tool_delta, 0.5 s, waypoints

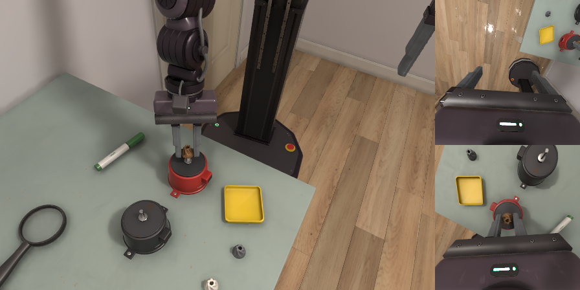R -37 488 392, 3 96 -28, -100 0 -9, 25. L 319 237 324, 0 100 0, -93 0 35, 110. Camera 1384, 4 77 64, 100 -5 0

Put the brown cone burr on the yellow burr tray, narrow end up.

R530462488500500500492 L500501500500500500500
